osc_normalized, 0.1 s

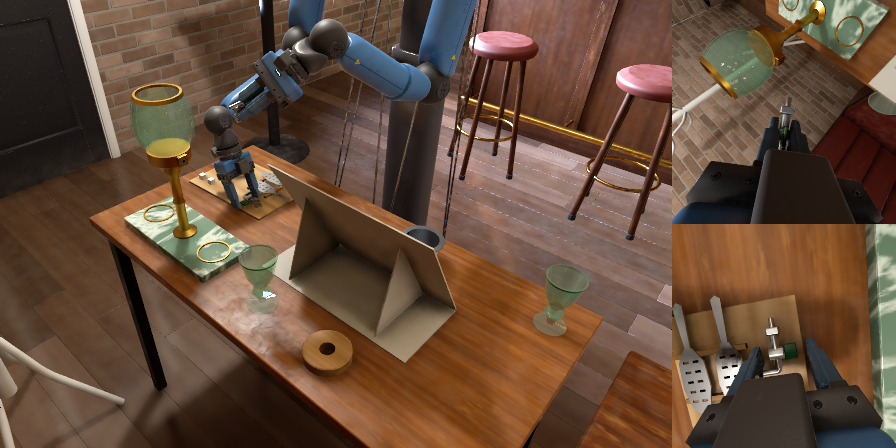R 451 -155 766, -2 34 -94, 100 6 0, 62. L 579 31 1124, 70 -44 -57, 5 82 -57, 16. Base. Camera 1165 813 1551, -60 -53 -59, -67 74 2

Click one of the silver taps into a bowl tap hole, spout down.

[0.000, 0.001, -0.002, 0.000, 0.000, 0.000, -0.32, 0.000, 0.000, 0.000, 0.000, 0.000, 0.000, 0.84, 0.000, 0.000, 0.000]
